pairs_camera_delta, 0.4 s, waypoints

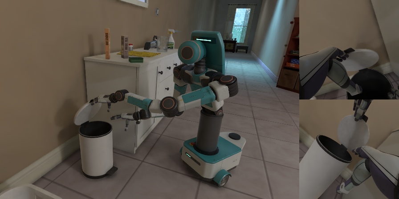R -227 196 1449, -55 75 36, -81 -58 -3, 93, tips 15 -10 122, 23 123 109, 4 130 114, -15 127 108, -28 102 98. L -336 47 1333, -39 70 60, 87 50 -1, 93, tips 15 10 122, 21 -103 119, 4 -105 123, -13 -106 119, -28 -102 98. Camera 1080, 5 -94 -35

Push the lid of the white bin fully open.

R: position x=-75 y=-59 z=-14 rotation rx=+0.8 ry=-0.1 rz=+12.3 thumb thumb_x=+0 thumb_y=+0 thumb_z=+0 index index_x=+0 index_y=+0 index_z=-1 middle middle_x=+0 middle_y=+0 middle_z=+0 ring ring_x=+0 ring_y=+0 ring_z=+0 | L: position x=+0 y=+0 z=+0 index index_x=+0 index_y=+0 index_z=+0
